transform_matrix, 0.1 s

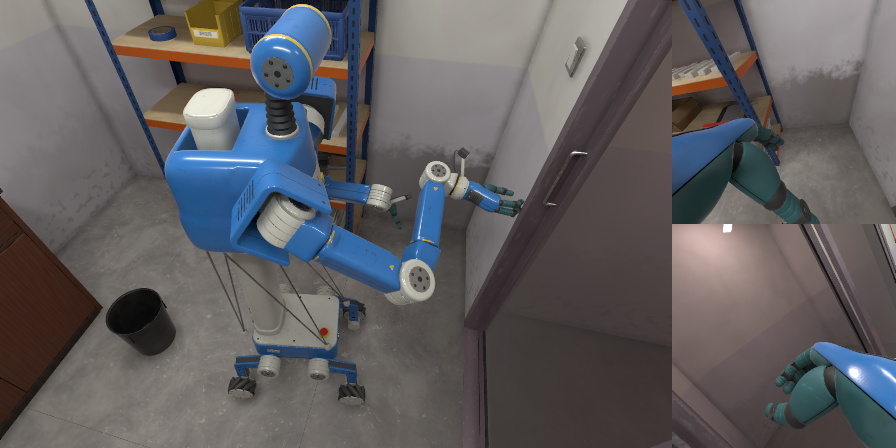R 657 5 1058, 92 32 -25, 33 -94 0, 25, tips 15 27 125, 21 67 125, 4 67 125. L 375 211 763, 44 -2 -90, 25 -96 15, 96, tips 15 12 123, 21 -106 124, 4 -106 125. Base. Camera 224 -750 1733, -5 68 -73, 100 6 -1
right matrix: 0.233 0.329 0.915 0.657 0.076 -0.944 0.320 0.005 0.969 -0.005 -0.245 1.058; gripper: 0.025; thumb: 0.015 0.027 0.125; index: 0.021 0.067 0.125; middle: 0.004 0.067 0.125
left matrix: 0.864 0.250 0.436 0.375 0.289 -0.957 -0.024 0.211 0.411 0.147 -0.900 0.763; gripper: 0.096; thumb: 0.015 0.012 0.123; index: 0.021 -0.106 0.124; middle: 0.004 -0.106 0.125
base: 0.000 0.000 0.000

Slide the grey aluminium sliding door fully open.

right matrix: 0.239 0.328 0.914 0.663 0.080 -0.945 0.318 0.010 0.968 -0.003 -0.252 1.054; index: 0.021 0.066 0.126; middle: 0.004 0.066 0.125
left matrix: 0.867 0.252 0.431 0.379 0.292 -0.956 -0.029 0.214 0.404 0.151 -0.902 0.759
base: 0.035 0.020 0.046
